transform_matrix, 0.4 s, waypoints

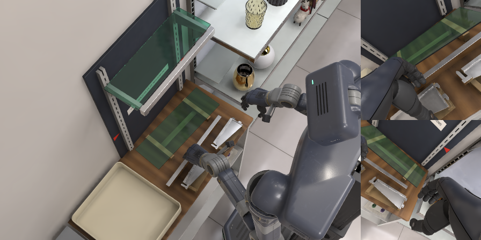R 325 -179 1003, 0 0 -100, 100 0 0, 48, tips 15 15 124, 21 78 125, 4 79 125, -12 79 122, -28 81 109. L 424 54 857, 5 -11 -99, -99 13 -7, 65, tips 16 18 121, 21 -62 126, 4 -62 126, -13 -63 121, -28 -84 109. Base. Camera 29 594 2528, 30 -34 -89, -81 -58 -5
right matrix: -0.001 1.000 0.001 0.325 1.000 0.001 0.003 -0.179 0.003 0.001 -1.000 1.003; gripper: 0.048; thumb: 0.015 0.015 0.124; index: 0.021 0.078 0.125; middle: 0.004 0.079 0.125; ring: -0.012 0.079 0.122; little: -0.028 0.081 0.109
left matrix: -0.140 -0.989 0.055 0.424 -0.984 0.133 -0.115 0.054 0.106 -0.070 -0.992 0.857; gripper: 0.065; thumb: 0.016 0.018 0.121; index: 0.021 -0.062 0.126; middle: 0.004 -0.062 0.126; ring: -0.013 -0.063 0.121; little: -0.028 -0.084 0.109
base: 0.000 0.000 0.000

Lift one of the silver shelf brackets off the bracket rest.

right thumb: 0.015 0.016 0.124; little: -0.027 0.081 0.109
left matrix: -0.140 -0.989 0.056 0.424 -0.984 0.133 -0.115 0.054 0.106 -0.071 -0.992 0.830; middle: 0.004 -0.063 0.126
